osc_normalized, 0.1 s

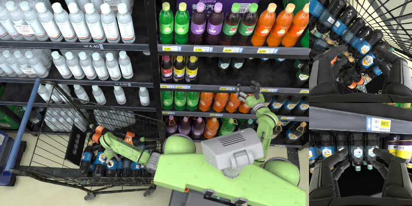R 596 -62 1147, 85 46 -25, -48 88 -1, 59, tips 19 -38 146, 18 38 146, -18 37 146, -18 -37 147. L 120 617 755, -13 0 -99, -80 59 11, 69, tips 19 43 147, 18 -43 147, -18 -43 147, -18 43 146. Base. Camera -257 151 2432, 44 17 -88, 27 -96 -5

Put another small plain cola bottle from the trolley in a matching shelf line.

[0.000, 0.000, 0.000, 0.000, 0.000, 0.000, 0.06, 0.000, 0.000, 0.000, 0.000, 0.000, 0.000, 0.000, 0.000, 0.000, 0.000, 0.000, 0.000, -0.024, 0.001, -0.058, 0.018, 0.045, -0.163, -0.10, 0.000, 0.000, 0.000, 0.000, 0.000, 0.000, 0.000, 0.000, 0.000, 0.000, 0.000, 0.000, 0.000, 0.000, 0.000]
